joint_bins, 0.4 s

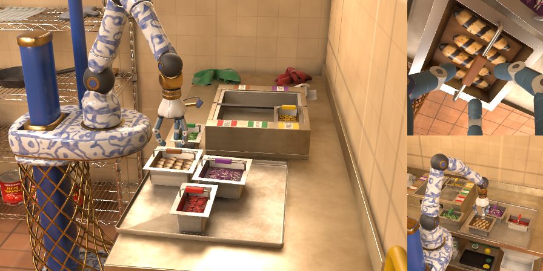R joints 6 16 -34 119 13 48 46, 370 -220 136, 1 1 -100, -6 -100 -1, 50, tips 0 -33 147, 28 16 147, -29 16 147. Torso joints 583. Base. Camera 677 -1725 814, -13 91 -40, 99 14 -1

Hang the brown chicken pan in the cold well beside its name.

128 129 127 128 126 128 128 89 128 128 128 128 128 128 128 128 128 128 128 128 128
